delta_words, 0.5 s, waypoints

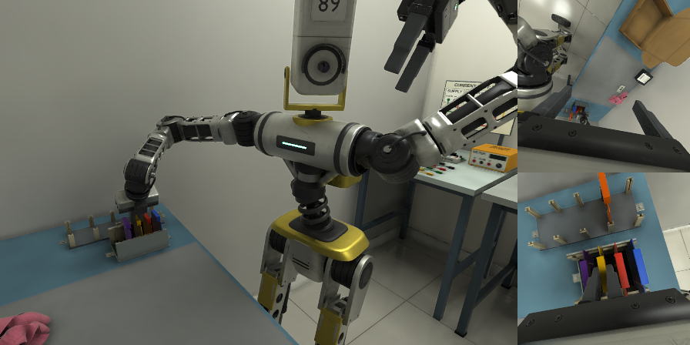R -374 461 862, -27 88 39, 82 0 58, 11. L 215 13 494, -38 92 -7, -51 -27 -82, 110. Base. Camera 561, 0 33 94, 100 -1 0

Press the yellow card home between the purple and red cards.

R left 2 down 18 away 2 tipleft 1 close 11 L right 0 B499500500
